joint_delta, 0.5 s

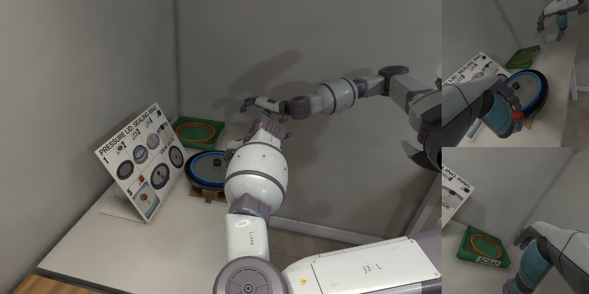R joints 106 89 -94 126 6 -60 91, 688 -524 168, 51 -25 -83, 77 -30 56, 90, tips 21 3 153, 34 113 154, 9 113 154. L joints 101 28 -76 118 50 -77 52, 644 -111 149, 2 -2 -100, -82 58 -3, 18, tips 21 -36 153, 34 -74 155, 9 -74 154. Torso joints 443. Camera 485 671 730, 24 -82 -52, -95 -31 5

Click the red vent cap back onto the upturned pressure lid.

R500500500500500501500501t500500500i500500500m500501500 L520359485339484515487485t502484496i498510497m500506498
